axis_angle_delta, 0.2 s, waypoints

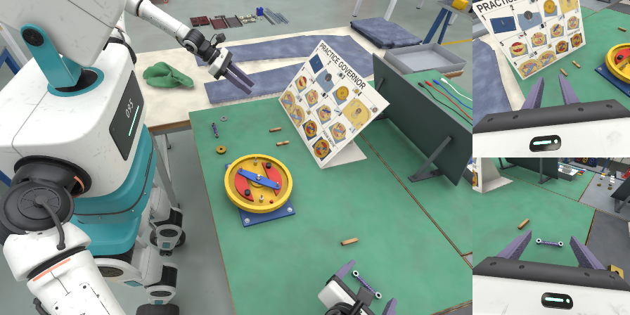R 695 -292 53, 68 49 -55, 58 -81 0, 102. L 449 400 156, 76 -21 -61, -27 -96 0, 39. Base. Camera 359 -446 735, 3 65 -76, 100 -5 0

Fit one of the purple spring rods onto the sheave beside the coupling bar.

right position: 0.0 0.0 0.0
left position: 0.0 0.0 0.0; rotation: -0.15 -0.08 0.99 0.3
base: 0.0 0.0 0.0
